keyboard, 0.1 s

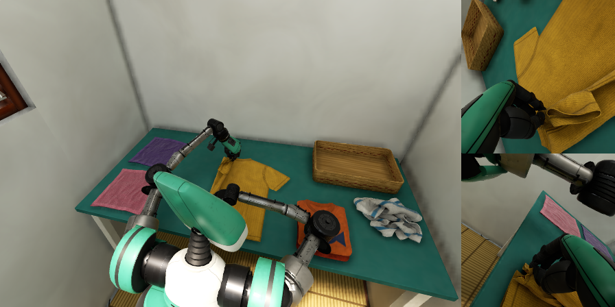R -158 810 584, -18 98 5, -94 -19 27, 0, tips 16 52 119, 24 57 126, 4 56 125, -13 51 122, -28 53 109. L -31 759 919, -18 92 35, -93 -28 25, 0, tips 18 -52 120, 24 -61 128, 4 -51 124, -12 -48 122, -28 -50 109. Base. Camera 1651, -2 62 78, 100 4 0

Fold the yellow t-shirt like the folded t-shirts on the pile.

R> d2 f1 s1 L> d8 f8 s2 i1 j1
